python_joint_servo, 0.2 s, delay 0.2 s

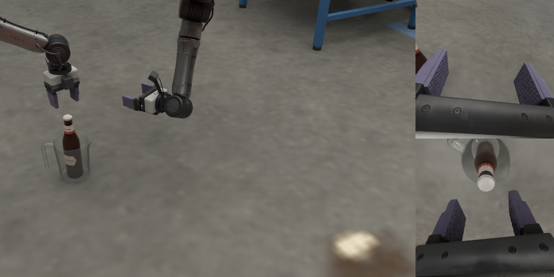R joints -38 46 -76 112 -30 -63 64, -161 -209 308, 0 0 -100, -50 87 0, 62. L joints -43 0 -15 72 54 -96 30, -193 24 286, -71 -71 -5, -71 71 0, 94. Torso joints 22. Base. Camera 1311 -131 1109, -80 22 -55, 24 97 4
right.servo_j([-0.661, 0.808, -1.319, 1.947, -0.530, -1.097, 1.118])
right.gripper.move(0.062)
left.servo_j([-0.754, -0.004, -0.262, 1.262, 0.944, -1.683, 0.532])
left.gripper.move(0.094)
torso.move(0.022)
base.move(0.000, 0.000, 0.000)

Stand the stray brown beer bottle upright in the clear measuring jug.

right.servo_j([-0.680, 0.825, -1.319, 1.995, -0.543, -1.128, 1.112])
left.servo_j([-0.755, -0.004, -0.262, 1.263, 0.944, -1.683, 0.532])
